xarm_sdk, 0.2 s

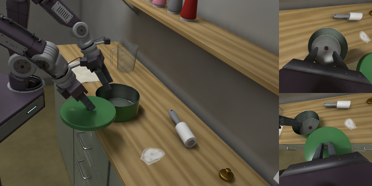R 392 109 158, 31 47 -83, 84 -55 0, 20. L 366 340 126, 48 15 -86, 31 -95 1, 60. Camera 775 -643 718, -22 83 -51, 94 32 11
right.set_servo_cartesian([391.8, 108.7, 157.6, -179.7, -34.2, 56.5])
right.set_gripper_position(152)
left.set_servo_cartesian([366.3, 339.7, 125.7, 179.7, -30.2, 18.4])
left.set_gripper_position(463)

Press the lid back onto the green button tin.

right.set_servo_cartesian([394.5, 138.9, 158.2, -179.6, -34.2, 56.5])
right.set_gripper_position(10)
left.set_servo_cartesian([344.7, 353.7, 129.1, 179.4, -30.9, 10.5])
